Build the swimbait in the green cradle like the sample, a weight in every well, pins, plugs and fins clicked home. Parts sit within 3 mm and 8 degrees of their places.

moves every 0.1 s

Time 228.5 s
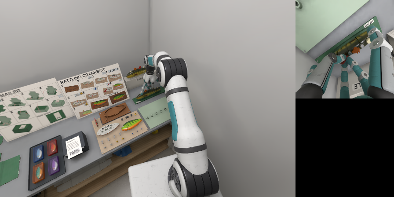C549 R505682435500600500451500587000t500493646i589471645m506507647r494506648l410470644e523574345

R501503499
R501503499
R501504499
hold
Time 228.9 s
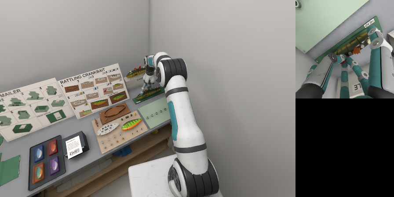C549 R505683435500600500451500587000t500493646i589471645m506507647r494506648l410470644e522575345

hold
Rt500515490m488488490l501501501
Rt500519487i502499499m486485487r513483486l500501500
Rt500529475i503499499m480476476r520474475l498500499
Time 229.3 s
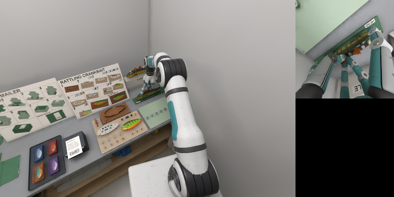C549 R505683435500600500451500587000t500493645i589471645m506507647r495506648l410471645e523575345

R501501499t500535467i502499499m477471469r523469467l499500499
R500504499t500535466
R500507499500501500500i499501501l501500501
R501511499i499501501r523470467
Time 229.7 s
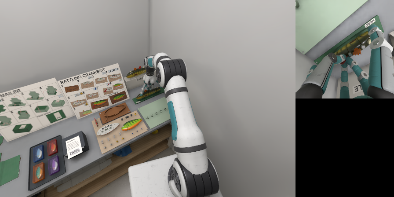C549 R505684436500600501452499588000t500493645i591471645m506506647r495505647l409471644e522576346

R501514499
R501517499i499500500m477471468r523470467l501500501
R501518499
R501519498
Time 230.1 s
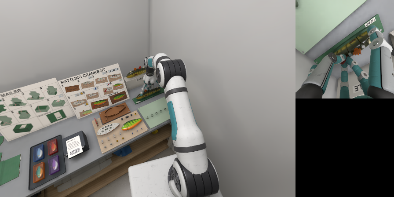C549 R505684437500600502452499588000t500493645i589471645m506505647r495505647l410471645e522576347

R501520498
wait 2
R501514498
R501509498
R501505499
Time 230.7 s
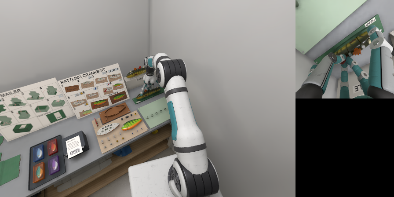C549 R505684437500600501452499588000t500493645i590471645m506505647r495505647l410471645e522576347

R501501499t500529477m482477478r518476477
R501500498t500511494m493491494r507491494
Rt500499500m500500499r500500499
Rm500501500r500501500
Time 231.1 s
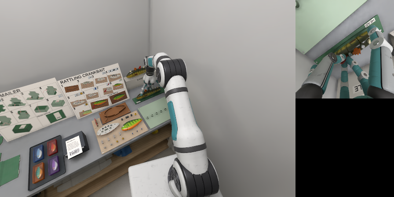C549 R505683436500600500452500588001t500492646i590471645m507506648r495506648l410471645e522575345

Rt500499499m500500499r500500499
Rm500500499r500500499
R501500499t500498499m501502499r498502499
Rt500494500i508497496m502505499r495506499l492498496
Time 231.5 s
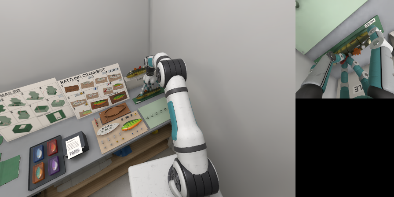C549 R505684435500600500452500588005t500490645i590471645m508508647r494508647l410471645e522575345

Rt500492501i515495491l487496492
Rt500495501i516495490r498504500l484495489
R501497499t500500501i513496491l486495490
R501487499i509497492l489496492
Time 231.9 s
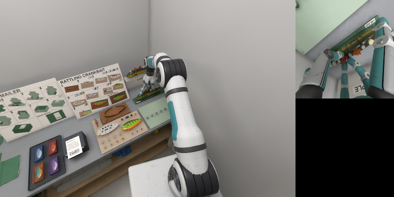C549 R505684435500600500452500588016t500483646i606465635m510512646r490513646l394466635e522575345

R502475498i506498495
R505468493l497499497
R511468485i502499498
R522476473l498499498
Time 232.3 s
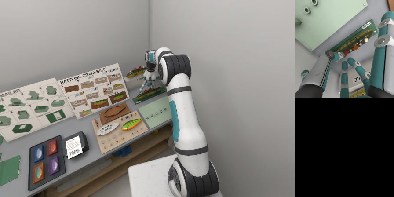C549 R507672432500600500452500588015t500485647i612463630m510512646r490513646l390464632e524567340

R531487462i501500499l496499497
R535499456i503499497m499500500l497499497
R534508456
R526513465
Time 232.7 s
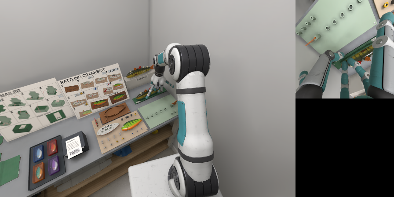C549 R521670415500600501452499588015t500485647i611464631m509512646r490513646l387463629e530553329

R517514477
R509509489
hold
hold
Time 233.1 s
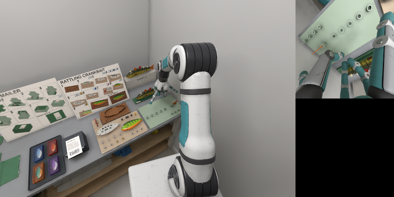C549 R525674409500600500452500588015t500485647i612464630m509512646r490513646l387463629e532551327

hold
Rt500499500m501501500
Rt500489504i498501501m507509504r494508504l504501503
Rt500465508i490504508m521528508r480528508l512504510
Rt500444504i481506513m534547504r466547504l521507514
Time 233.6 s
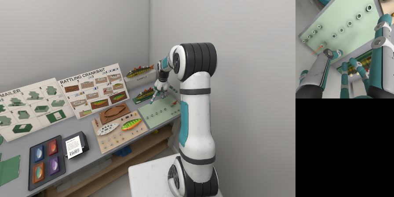C549 R525674409500600500452500588040t500471652i606466635m516522651r484522651l391464633e532551327

Rt500440496i480506511m536550496r464550496l523508514
Rt500459492i487504506r475535492
hold
Rm505507497
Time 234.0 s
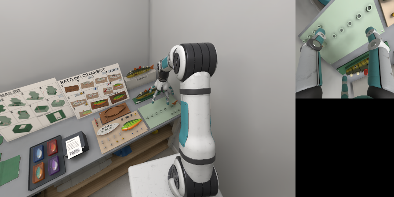C549 R525674409500600500452500588158t500411647i586472647m551570648r449570648l413472646e532551327

hold
hold
R502500499t500505500i498501500m499499500r501499500l502501500
R503500499t500509500i495502500m497496500r503496500l505502500
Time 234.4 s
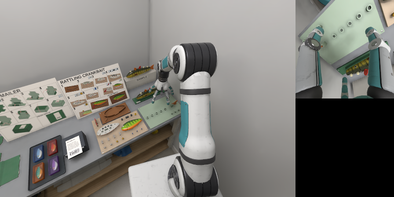C549 R525674409500600500452500588158t500411647i585472647m553572647r448572647l415473647e532551327

R503500499500499499500t500511500i492503500m495494500r505493500l508502500
R503500499t500510500i491503500m494492500r506492500l509503500
R502500499501500499500t500507500i491503500m494492500r506492500l510503500
R503500498t500506500i490503500m494492500r506492500l510503500
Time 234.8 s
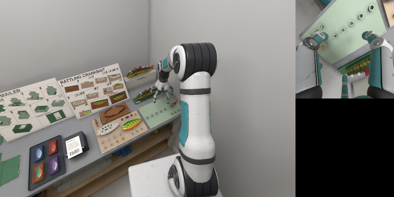C549 R526675409501600500451500587141t500423647i575476647m546564647r454564647l424476647e532551327

Rt500504500i490503500m494492500r506491500l510503500
R503500499t500505500i490503500m494492500r507491500l510503500
R503500499501500499500t500506500i490503500m494492500r507491500l511503500
R503500499t500507500i490503500m494492500r507491500l511504500
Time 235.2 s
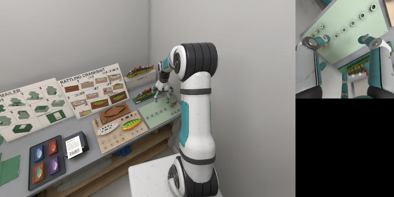C549 R527675408502600501452500588117t500431647i562480647m538553647r462552647l438480647e532551326

R503500499t500507500i490503500m494491500r507491500l511504500
R503500498t500508500i490503500m494491500r507491500l511504500
R503500498500500499500t500508500i489504500m494491500r507490500l511503500
R503500499t500508500i489504500m493491500r507490500l511503500
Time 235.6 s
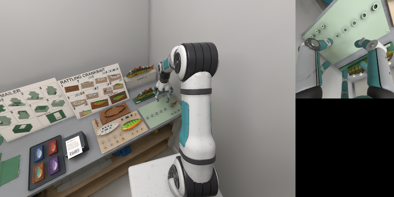C549 R528675408503600502452500588093t500441647i550484647m531543647r471541647l452484647e533551326

R503501499t500509500i489504500m493491500r507490500l511504500
R503500499t500510500i489504500m493491500r507491500l511504500
R503500499501500499500t500510500i489504500m493490500r506491500l511504500
R503500499t500511500i489503500m493490500r506491500l511504500
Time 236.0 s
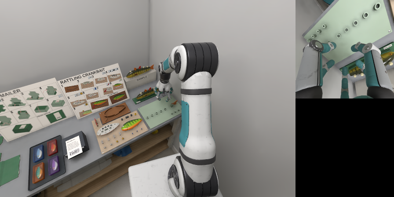C549 R529676408503600502452500588070t500451647i538488647m524533647r478531647l463488647e533551326

R502500498t500511499i489503499m493490499r507490499l511504499
R503500499t500511499i488503499m493490499r507490499l512504499
R503500499t500511500i489504500m493491500r503495500l507502500
R503500499501500499500t500511500i495502500m497496500r503496500l505501500
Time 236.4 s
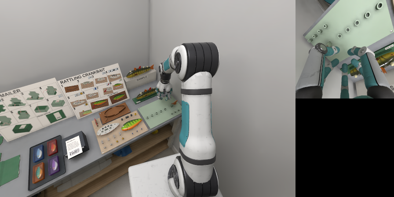C549 R530676408504600502452500588039t500466646i523492647m515520647r486519646l477493647e533551326

R503500499t500511500i496502499m497496499r502497500l504501500
R503499499t500508500m499498499r501499500l501500500
R503500498500500499500t500509496i484505492m490486492r509487493l515505493
R503500498t500501500i499500500m499499500r501499500l501500500
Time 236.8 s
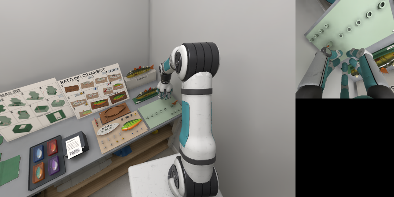C549 R531677408506600503452500588023t500479646i517495645m511514645r489515645l482494645e533550326

R503500499t500501501
R503500499t500509497i491503495m494492495r507491494l511503494
R503500499501500499500t500499500i503499501m502502501r498502501l498499501
R503500499t500501500i499500500m499499500r501499500l501501500
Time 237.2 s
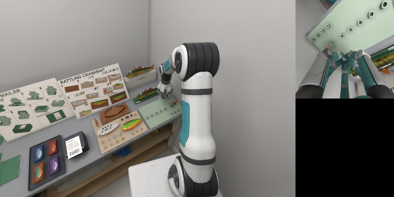C549 R532677408507600504452500588011t500484644i512496643m507510643r493510643l489496643e533550326

R502500498t500496503i507498504m505506504r495506504l492498504
R503500498m503504502r497504502
Rt500499501
R501499500
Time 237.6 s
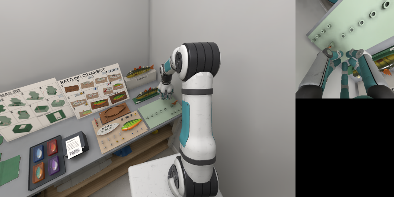C549 R533677407507600504452500588023t500480647i518494646m511515646r489515646l482494646e534550326

hold
hold
R507498499501500498500
R514497498502500496500
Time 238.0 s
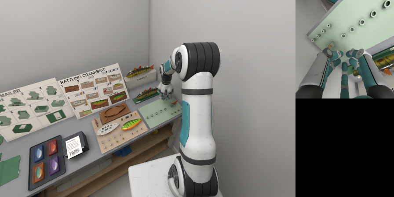C549 R534677407508600504452500587024t500480647i518494647m512516646r488516647l481494647e534550326

R524500498503500495500
R533505498504500494500
R537510498505500493500
R537513499505500492500
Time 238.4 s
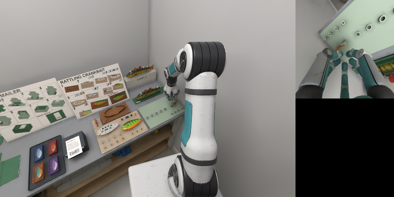C549 R547679407517598510452499587024t500480647i518494647m512516646r488516647l481494647e537549325

R529513499503500493500
R518511499502500495500
R508506499
R503501498
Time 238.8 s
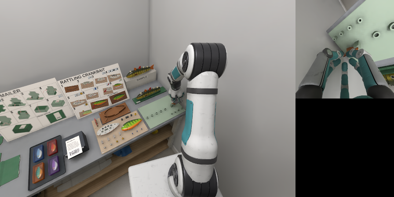C549 R556684407524596513451500587024t500480647i518494647m512516646r488516647l481494647e539551327

R501499499
hold
hold
hold
R500507499
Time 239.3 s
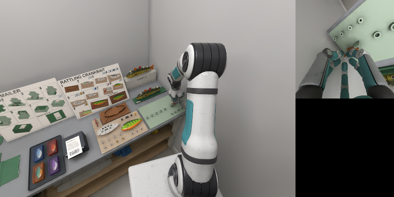C549 R556684407524596513451500587024t500480647i518494647m512516646r488516647l481494647e539551327

R500514499501500500500
R500515499
R501512499
R501507499
